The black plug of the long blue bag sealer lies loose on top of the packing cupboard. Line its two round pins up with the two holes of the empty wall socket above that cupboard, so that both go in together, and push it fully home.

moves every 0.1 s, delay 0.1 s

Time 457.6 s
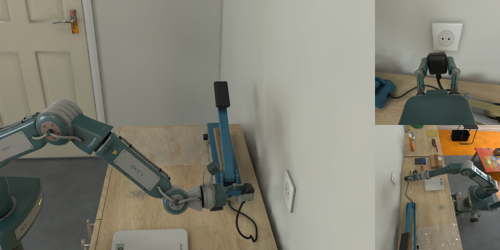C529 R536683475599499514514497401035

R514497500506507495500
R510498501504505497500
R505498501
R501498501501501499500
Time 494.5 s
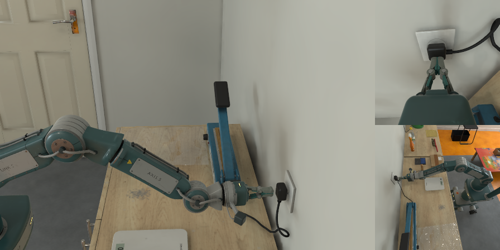C529 R549682474599501510499600501000

hold
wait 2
R502498499
R504497499
R504497498
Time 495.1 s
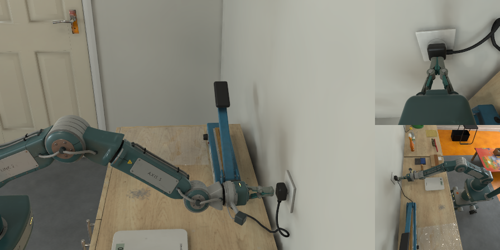C529 R550682474599501510499600501000

R504496499
R505498499
R505498500
R504499500
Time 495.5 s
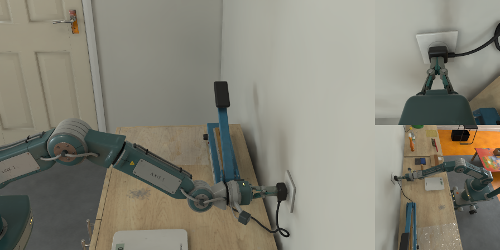C529 R552681473599501510499600501000

R506499500
R508499500
R509499500
R510499500
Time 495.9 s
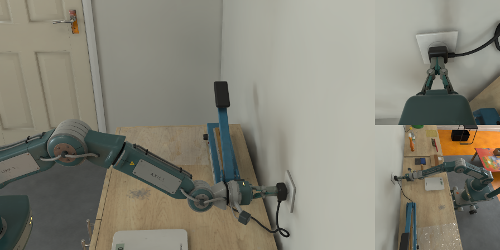C529 R552681473600501510499600501000

R511498500
R512498500
hold
R500499499
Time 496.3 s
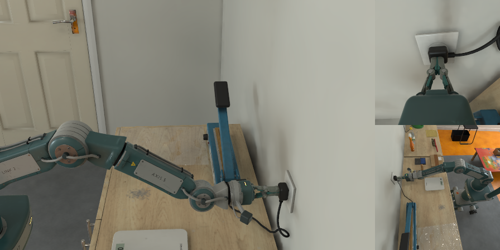C529 R553681473600501510499600501000

hold
hold
hold
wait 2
R495498499
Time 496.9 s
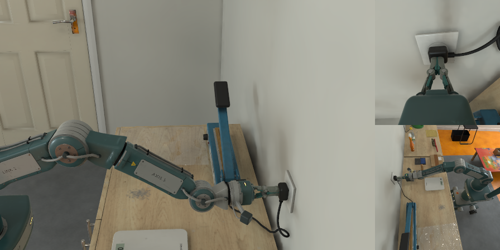C529 R553681473599501510499600501000

R489498499500500500540
R481497498500500499540
R474497498500500500540
R467495498500500500540
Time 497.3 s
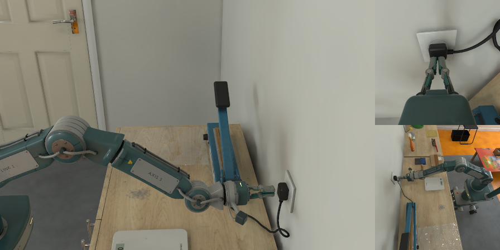C529 R549681473599500510499600501009

R463493498500500500540
R460492498500500500530
R461491498
R469492498
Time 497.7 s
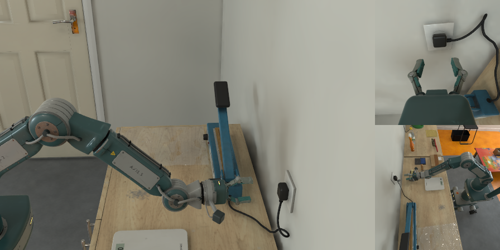C529 R533679473599501510499600501061

R478492498
R488495499
hold
hold
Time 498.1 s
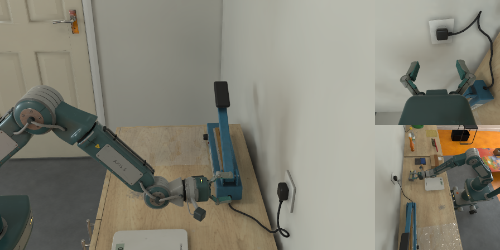C529 R524677473599501510499600501070

hold
hold
hold
hold
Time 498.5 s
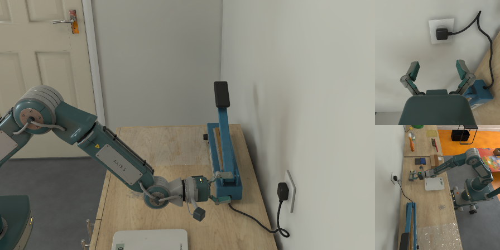C529 R524677473599501510499600501070

hold
hold
hold
hold
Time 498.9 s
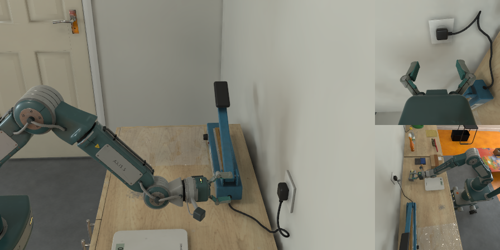C529 R524677473599501510499600501070

done
